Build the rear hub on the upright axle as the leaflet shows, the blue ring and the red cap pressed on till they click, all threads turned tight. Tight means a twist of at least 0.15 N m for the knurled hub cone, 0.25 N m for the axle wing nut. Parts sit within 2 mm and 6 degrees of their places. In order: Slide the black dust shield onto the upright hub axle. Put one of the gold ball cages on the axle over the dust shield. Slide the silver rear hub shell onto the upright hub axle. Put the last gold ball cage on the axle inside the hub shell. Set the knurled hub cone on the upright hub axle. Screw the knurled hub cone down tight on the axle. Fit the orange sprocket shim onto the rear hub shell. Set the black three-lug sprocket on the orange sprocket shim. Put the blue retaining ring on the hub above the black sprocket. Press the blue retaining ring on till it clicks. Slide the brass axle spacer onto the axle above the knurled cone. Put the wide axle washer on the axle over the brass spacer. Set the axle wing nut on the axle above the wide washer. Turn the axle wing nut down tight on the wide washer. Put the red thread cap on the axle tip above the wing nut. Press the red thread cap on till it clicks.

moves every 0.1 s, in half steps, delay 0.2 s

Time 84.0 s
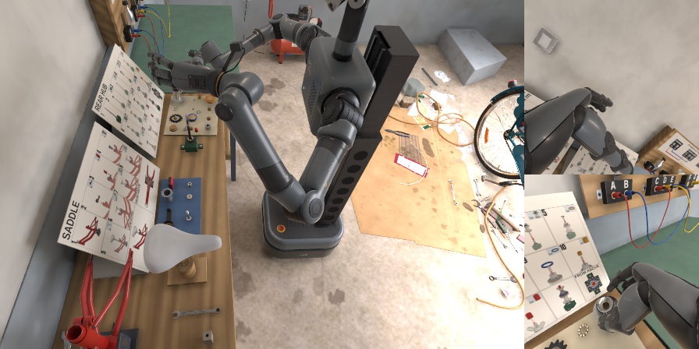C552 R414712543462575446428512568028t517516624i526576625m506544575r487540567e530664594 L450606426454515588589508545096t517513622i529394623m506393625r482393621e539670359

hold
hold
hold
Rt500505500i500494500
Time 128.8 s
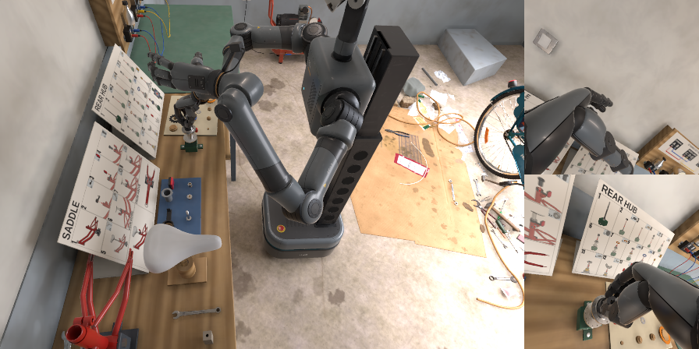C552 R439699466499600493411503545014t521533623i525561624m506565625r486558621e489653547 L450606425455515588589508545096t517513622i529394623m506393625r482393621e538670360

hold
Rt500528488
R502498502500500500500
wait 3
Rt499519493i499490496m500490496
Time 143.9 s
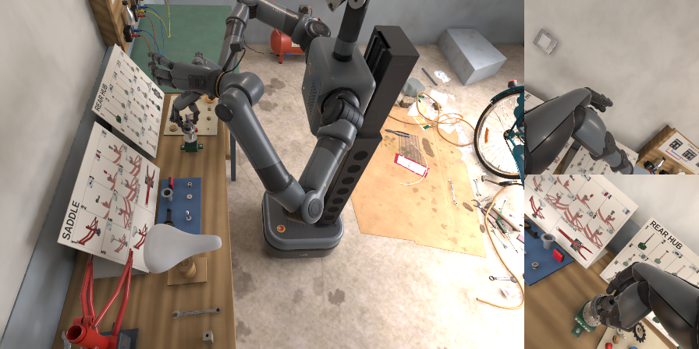C552 R440699467505600494404503472027t517525624i525568625m506569625r485569621e494624559 L450606426455515588589509545096t517513622i529394623m506393625r482393621e538670360

Rt500505500i500498499m500495500r500496500
Rt501505498i500495498m500499499r501493500
R502500500500498500500t502518494i499488496m500496498r501494500
Rt503529488i499482494m500492496
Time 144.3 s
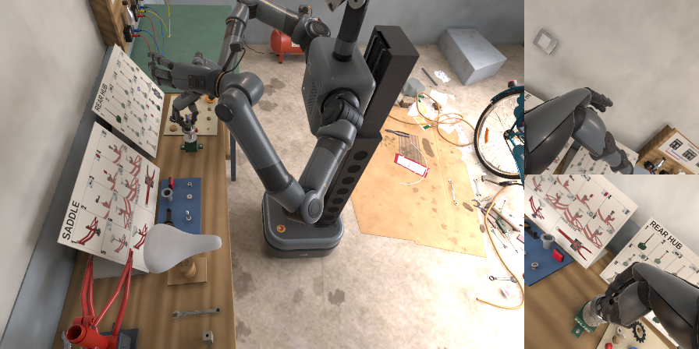C552 R440699467504600494404503472020t517528624i525565625m506565625r486564621e494624558 L450606426455515588589509545096t517513622i529394623m506393625r482393621e538670360

Rr500498500
R500498502t503528489i499482493m500490496r500498500
hold
Rt504530488i498480493m500489496
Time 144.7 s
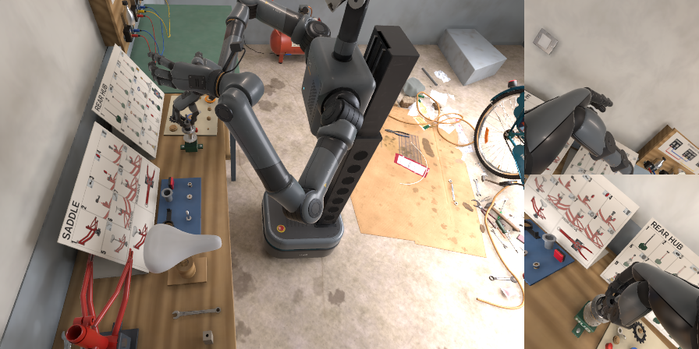C552 R440699467504600494404503471017t517531623i525563625m506565624r486558621e494624559 L450606425455515588589509545096t517513622i529394623m506393625r482393621e538670360

Rt504531487
R500498502500506500500
R498498502500516500500i498480492
R498498502500524500500
R498498502500528500500
R498498502500530500500e493494481
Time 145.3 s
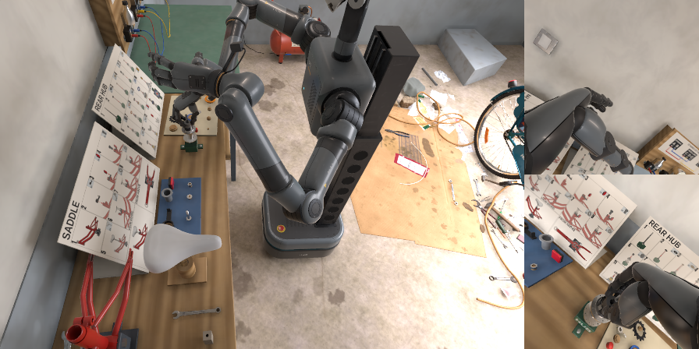C552 R440699466504600494402503479016t515531623i525562625m506565624r486558621e494625557 L450606425454515588589509545096t517513622i529394623m506393625r482393621e538670360

R498498504500530500500
R498498504502530502500t509531486m500488495
R498498504502530500500
R498498506500530500500
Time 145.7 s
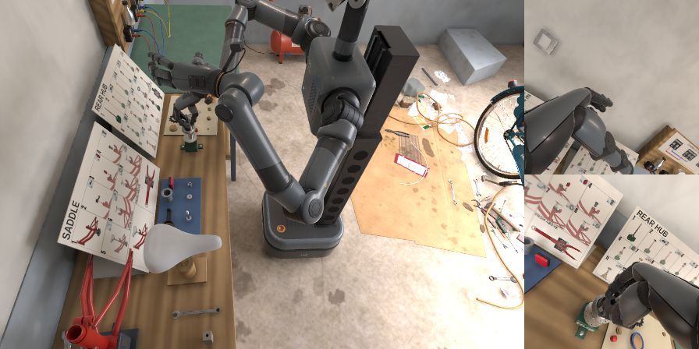C552 R440699466503600493400503499016t512531623i525561625m506566625r486558621e492624553 L450606425454515588589509545096t517513622i529394623m506393625r482393621e538670360

R498498506500534500500
R498498506500532500500
R498498506502524500500t512531487i499483493m500487495e496494478
R500500502500500500500
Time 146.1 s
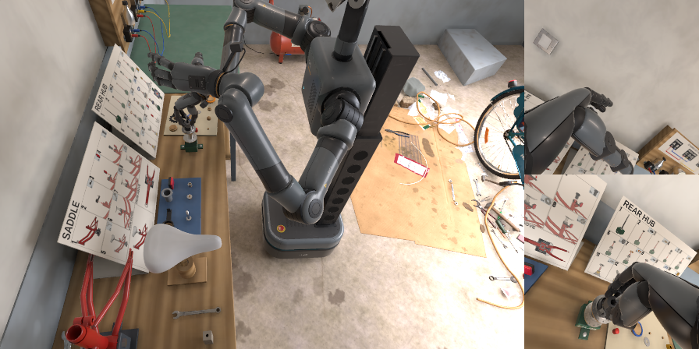C552 R440699466501600492402503521016t511531622i525561624m506566625r486558621e490625549 L450606425454515588589509545096t517513622i529394623m506393625r482393621e538670360

Rt515532486
hold
hold
Rt505529487
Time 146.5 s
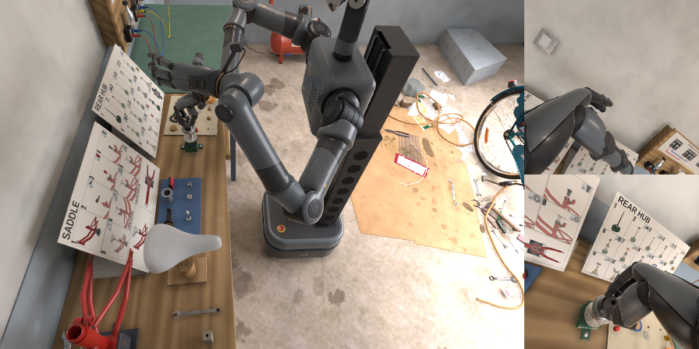C552 R440699466501600492403503522015t516532623i525560624m506566625r486558621e490625548 L450606426455515588589509545096t517513622i529394623m506393625r482393621e538670360

Rt499523490i499484493m500485494
R503498508500506500500t497522490i499484493m500483493r500499500
R503498508500514500500
R502498506500518500500t496523490r500498500
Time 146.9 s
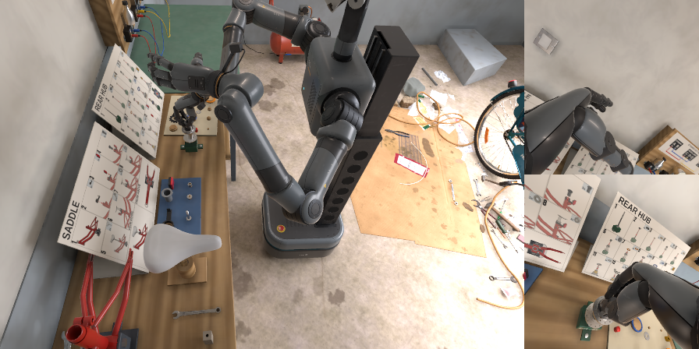C552 R439699465501600492403503523007t525538621i524558624m506566624r486558621e490625548 L450606425455515588589508545096t517513622i529394623m506393625r482393621e538670360

R504498506500520500500
R505498508500516500500t497523489i499486494m500488496
hold
hold
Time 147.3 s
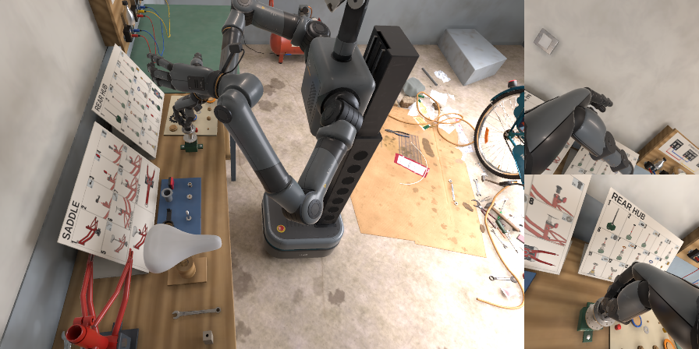C552 R439699465500600492406502535001t525542620i524554622m506565624r487556621e489625545 L450606425454515588589508545096t517513622i529394623m506393625r482393621e538670359

Rt497522489i499486494m500486496r500499500
R502498504500500500500
hold
Rt497523488i499485493m500486494r500498500
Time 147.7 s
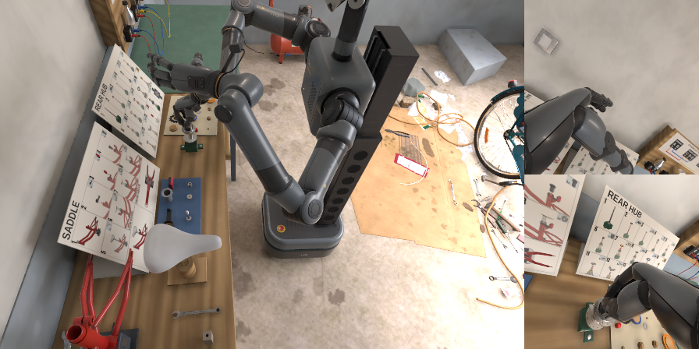C552 R439699465499600492407502536000t525543620i524554623m506565625r487555621e489625544 L450606425454515588589508545096t517513622i529394623m506393625r482393621e538670359

hold
hold
R502498502500500500500
Rm500486495
Ri499486494
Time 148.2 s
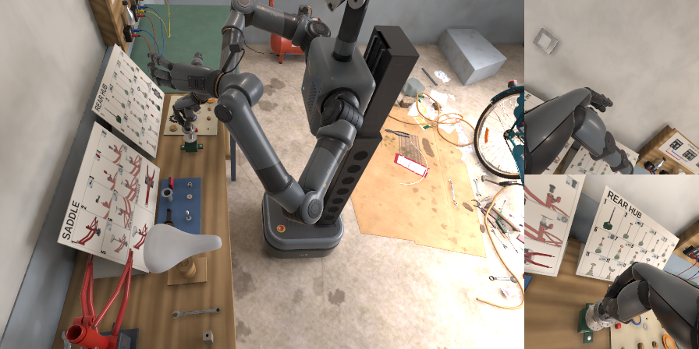C552 R438699465499600492407502536000t524542621i524553623m506564625r487553621e489625544 L450606425455515588589508545096t517513622i529394623m506393625r482393621e538670360

Rt498522488
R502498502t498522487
Ri499487493m500485494
Rt498522487i499488494
Rt498521487
Rt499519489i499489495m500486495
Rt497510494i500497498m500491496r500504501
Rt494491501i501512502m500500498r499512501
Rt493478503i502522503m500507499r499516500
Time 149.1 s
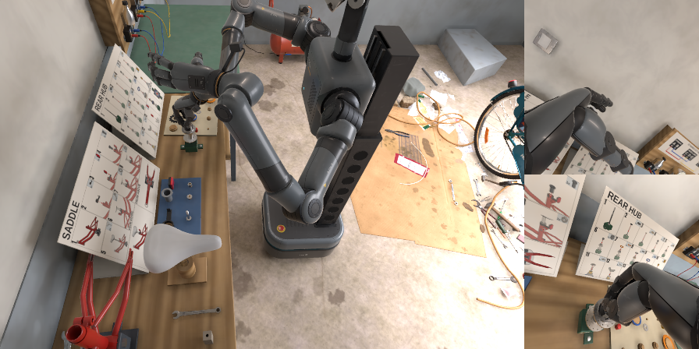C552 R438699465499600493407501536001t524541620i524553623m506563625r487554621e489625544 L450606425455515588589508545096t517513622i529394623m506393625r482393621e538670360

R504498500t493477503i502521504m500508500
Rt493480502i501512501m500507500r499508499
Rt498493501i500503500m500503500
Rt500501500i500499499r500502500
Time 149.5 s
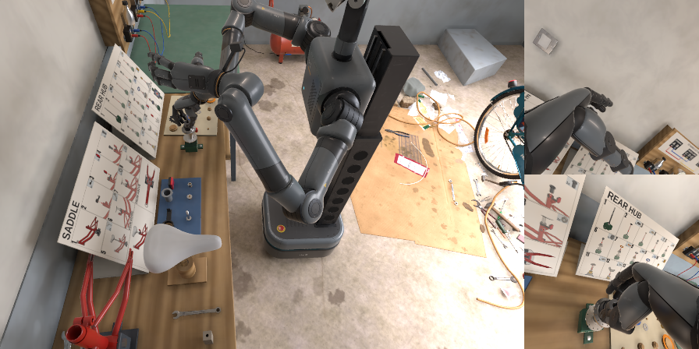C552 R439698465499600492407502536037t517519623i526574626m506571625r485569621e489625544 L451606426455515588589509545096t517513622i529394623m506393625r482393621e538670360

R500500500500498500500t501504500m500499500
R504500504500486498500t501504500i500498499
R509502509500472496500i500499500
R509502509500466498500i500499500
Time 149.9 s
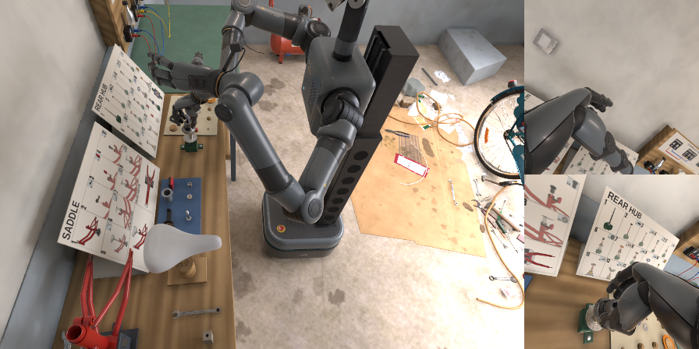C552 R439699465500600492405502532036t516520623i526573625m506571624r485571621e490625545 L450606425455515588589509545096t517513622i529394623m506393625r482393621e538670360

R506500506500466500500
R502500502500466500500t500501501
R502502500500464498500
R502500500498464498500i500499499e510494525
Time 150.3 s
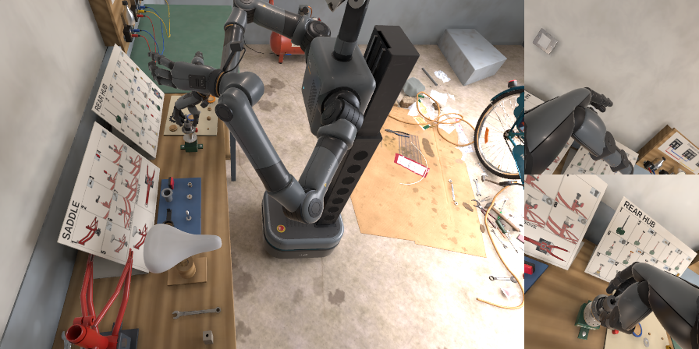C552 R440699466502600493400503507034t517521623i526572625m506571624r485571621e491625552 L450606426455515588589509545096t517513622i529394623m506393625r482393621e538670360

R502500502498466500500t500501500i500499500
R502500502500466500500
R502500500500468500500
R500498500500480500500
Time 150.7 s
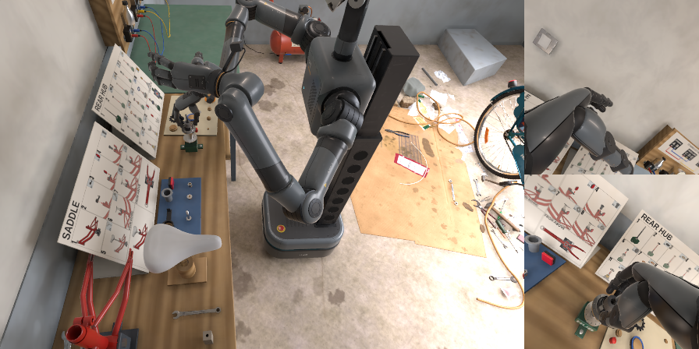C552 R441699466504600494402503481032t517522624i526571625m506571624r485571621e493625557 L450606426455515588589509545096t517513622i529394623m506393625r482393621e538670360

hold
hold
Rt500503500i500496500m500497500r500498500
Rt500505500i499494500m500495500r500495500
Rt500505500i499493500m500495500
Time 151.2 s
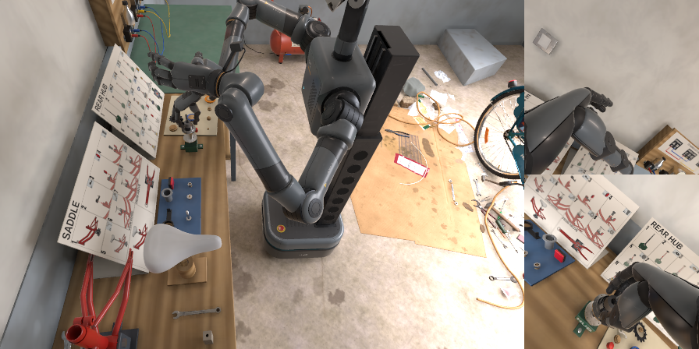C552 R441699466504600494404503472032t517522624i526571625m506571624r485571621e494625559 L450606426455515588589509545096t517513622i529394623m506393625r482393621e538670360

Rt500505500i499493500m500501500r500495500
Rt500504500i499493500m500501500r500495500
Rt500504500i500498500r500495500
Rt500504500i500499499r500495500
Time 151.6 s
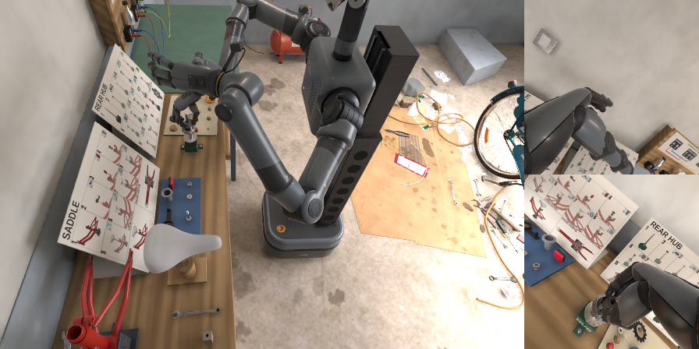C552 R440699466504600494404503472022t517528624i525564625m506569625r486566621e494625559 L450606426455515588589509545096t517513622i529394623m506393625r482393621e538670360

Rt500505500r500495500
Rt500505498i499492498m500497499
Rt502517494i499484496m500493498
Rt503523491i498481494m500491497
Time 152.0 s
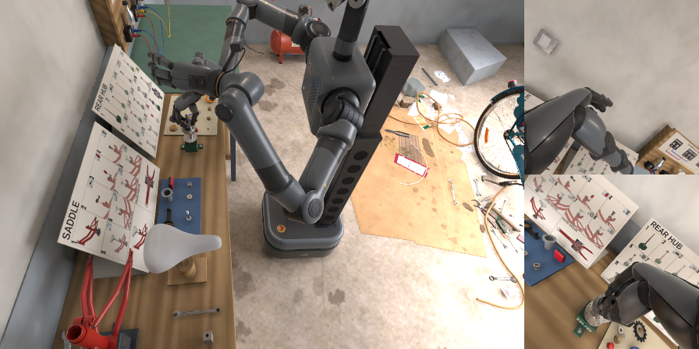C552 R441699466504600494404503472019t517532624i525564625m506570625r486559621e494625559 L450606426455515588589509545096t517513622i529394623m506393625r482393621e538670360

Rt503525490i498481493m500491497
R502500502t503528488i498480492m500491497
Rt504531486i498478491m500490497
Rm500490496
R500500504
hold
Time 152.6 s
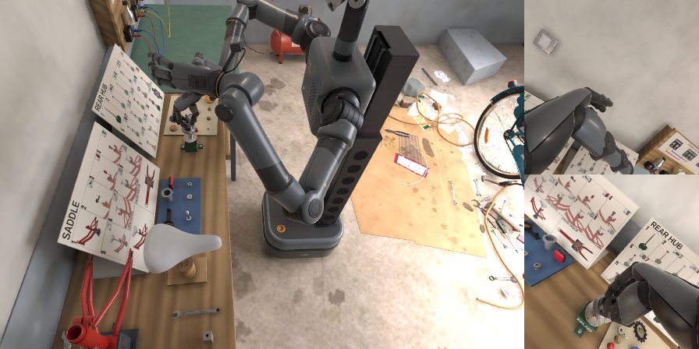C552 R441699466504600494404502472014t517534623i525561625m506568624r486558621e494625558 L450606425454515588589509545096t517513622i529394623m506393625r482393621e538670360

R500500504500502500500
R500500504500512500500
R500500504500522498500
R498500504500528498500
R498500504500530500500
R498500504500530500500e494494479 L500500504
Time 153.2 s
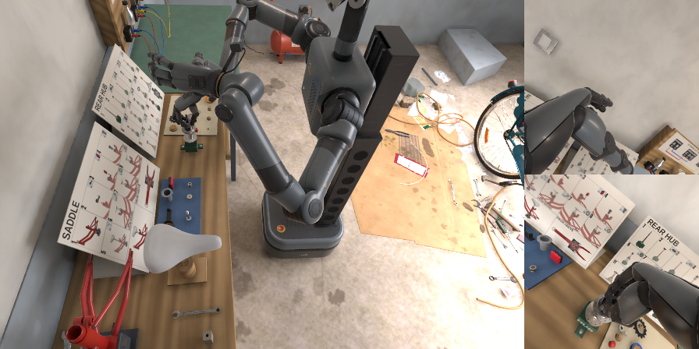C552 R441699466504600493402503482014t515534623i525560625m506569624r486558621e493625557 L450606425454515588589509545096t517513622i529394623m506393625r482393621e538670360

R498500506500530500500
R498500506500530500500t509530486i498481492m500487496
R497500508500530500500
R497500512502524500500t506528487m500484495r500498500
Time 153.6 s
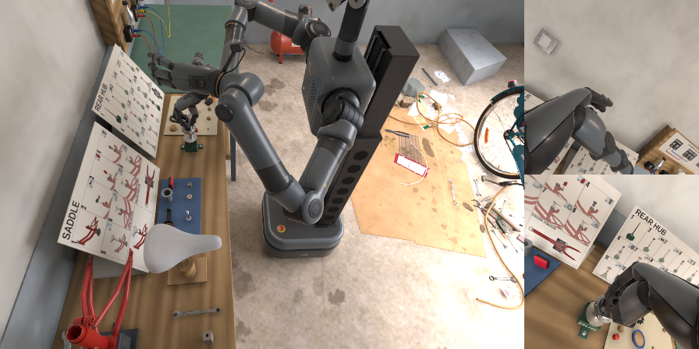C552 R441699465502600492400503503012t514535622i524558624m506570624r486558621e491625552 L450606425454515588589509545096t517513622i529394623m506393625r482393621e538670360

R495500512502518500500t505526488i499493496
R495500512500516500500
R495500512500514500500t504529486m500485495
R495500512500514498500t505529486m500484495 L500498506
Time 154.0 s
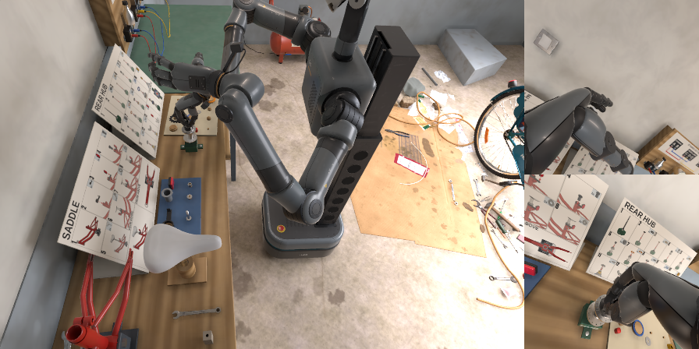C552 R441699465501600492402502517005t516537622i523545620m506571625r487557621e490625549 L450606425454515588589509545096t517513622i529394623m506393625r482393621e538670360

R495500512500516498500
R495500512500516500500i500495498
R495500512502514500500
R495500512502516500500r500499500
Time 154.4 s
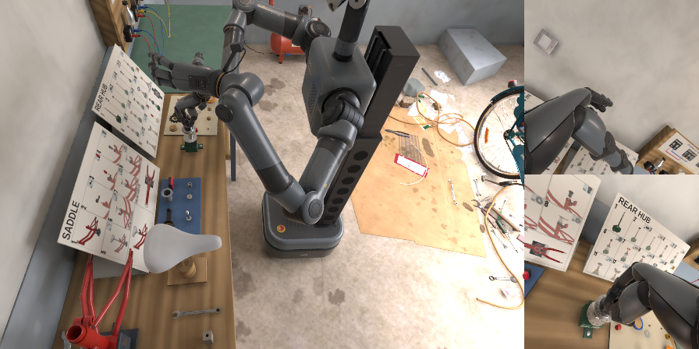C552 R441699464501600492403503526004t516537622i523544619m506572625r487556621e490626547 L450606425454515588589509545096t517513622i529394623m506393625r482393621e538670360

R495500512500516500500
R495500512500514500500t506530486i500495498e499496490 L500500504
R495500510500516498500e499494488
R495500510500526498500m500483495e497496482
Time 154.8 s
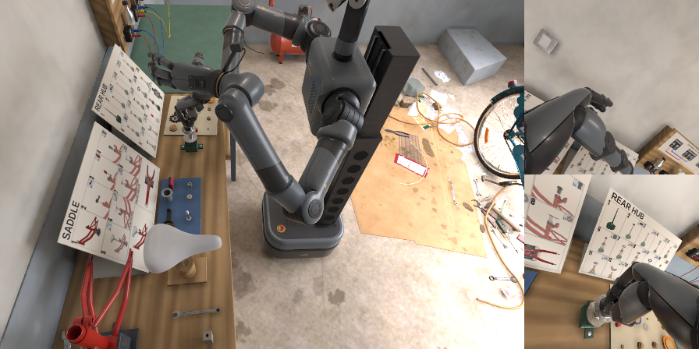C552 R440699464500600492406502534004t514537622i523543619m506572625r487556621e489626545 L450606425455515588589509545096t517513622i529394623m506393625r482393621e538670360

R493500512500534500500i500495497r500499500
R495500512502538500500m500482494
R495500512502538500500t508531485
R495500512500530500500t506530486 L500498504
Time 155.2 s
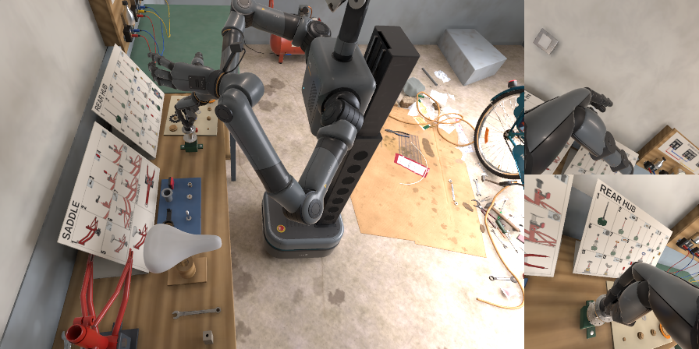C552 R440699464499600492414503551003t514537622i523542619m506572626r487555621e488626540 L450606425455515588589509545096t517513622i529394623m506393625r482393621e538670360

R497500512500520500500
R499500512500516500500 L502498506
R499500512502516500500
R499500514502516500500
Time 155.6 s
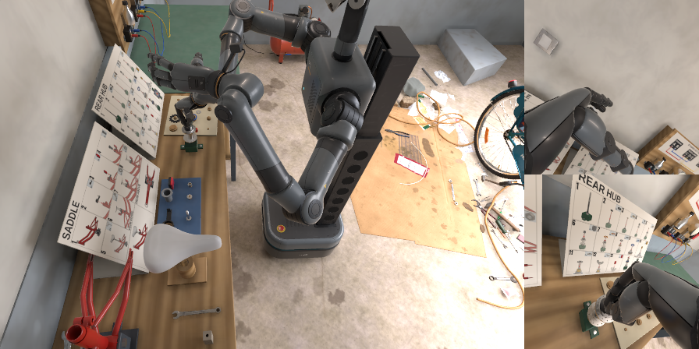C552 R439699464497600492424503565003t515538622i523542619m506572626r487555621e488627536 L450606425454515588589508545096t517513622i529394623m506393625r482393621e538670360

R499500514500516500500
R499500514500524500500
R499500514500532498500
R499500514500530498500
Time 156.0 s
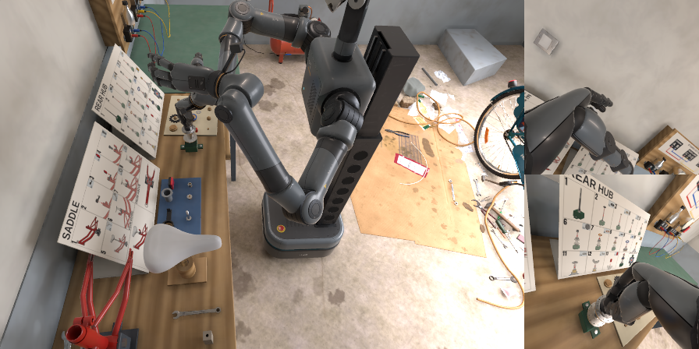C552 R439699464496600492432503573003t514538622i523542619m506572626r487555621e487628533 L450606425454515588589508545096t517513622i529394623m506393625r482393621e538670359

R499500512502522500500
R499500512502516500500e501498490
R499500512500514500500e501496492
R499502512500514500500
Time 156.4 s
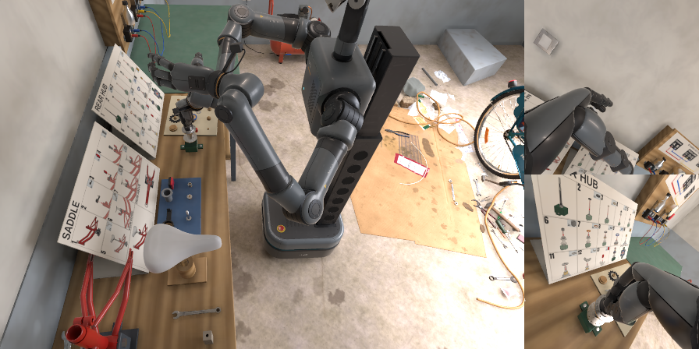C552 R439699464495600494446503584003t513537622i523541618m506572626r487555621e487629529 L450606425454515588589508545096t517513622i529394623m506393625r482393621e538670360

R499500512500516500500
R499500512500524500500t510530485m500481493
R497500512502532500500
R497500512502530500500
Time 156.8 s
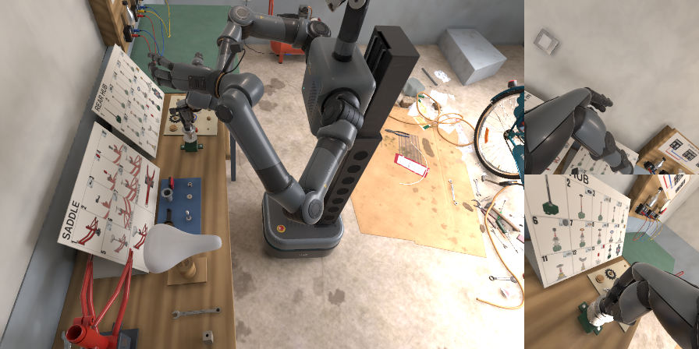C552 R439699465494600494454503589003t512537622i523541618m506572626r487555621e487630527 L450606425455515588589508545096t517513622i529394623m506393625r482393621e538670360

R499500512500520500500
R499500510500516500500
R499500512500516500500e501498490
R499500512500516500500e503492492
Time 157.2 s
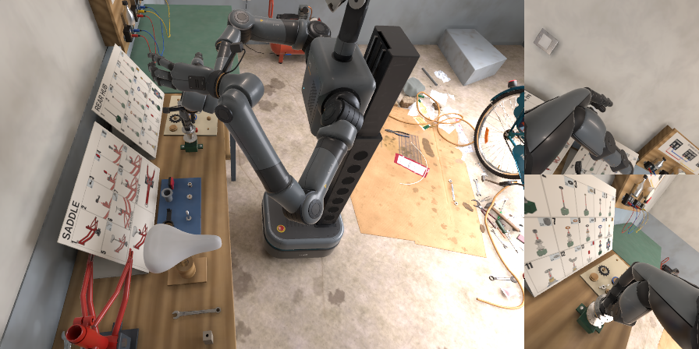C552 R439699465493600495470503595003t512537622i523540618m506573626r487555621e487631523 L450606425455515588589508545096t517513622i529394623m506393625r482393621e538670360

R497500512500516500500e501492486
R497500512500524500500e504490480
R497500512500534500500t512531485i500498499e506488472
R495500512500538500500e507490466
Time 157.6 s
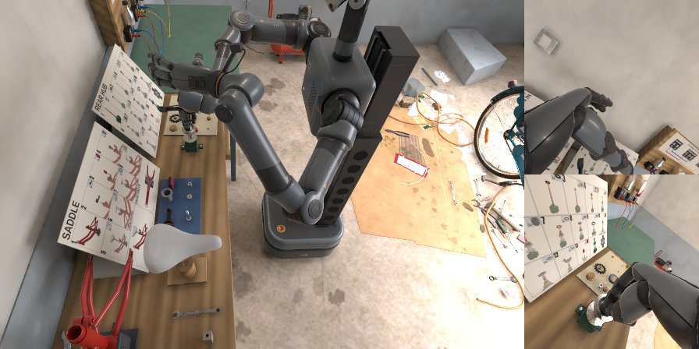C552 R439699465493600496480503598003t512537622i523540617m506572626r487555621e488630520 L450606425454515588589508545096t517513622i529394623m506393625r482393621e538670360

R495498514500536500500e508488473
R497498512500524500500e505492482
R499498512
hold
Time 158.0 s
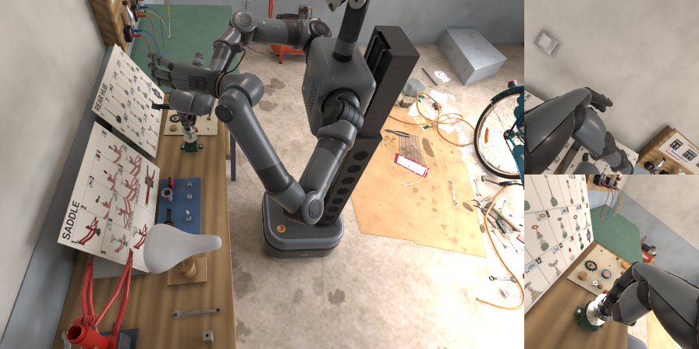C552 R438699465493600497504503600002t512537622i523540617m506572626r487555621e489628513 L450606425454515588589508545096t517513622i529394623m506393625r482393621e538670360

hold
R502498504500500500500
hold
Rt513531485m500480493
